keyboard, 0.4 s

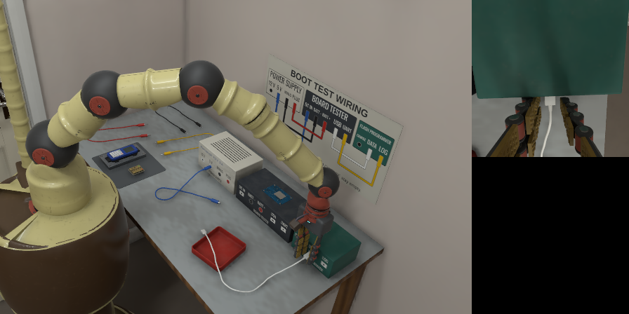R 287 1010 903, 0 100 -1, 63 -1 -77, 29. Base. Camera 1065, 5 59 80, 100 -8 0

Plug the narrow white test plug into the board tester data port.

> a1 r12 s1
